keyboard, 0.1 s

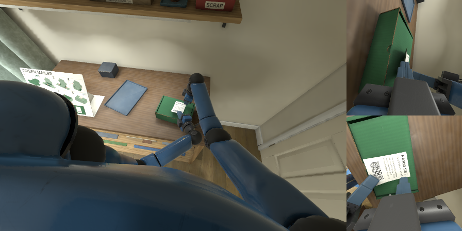R 87 714 502, -14 99 8, 32 -3 95, 0. L 41 728 427, -31 39 87, 15 -88 45, 0. Base. Camera 833, 0 87 49, 100 0 0

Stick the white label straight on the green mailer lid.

R> a10 f7 w4 L> f3 x1
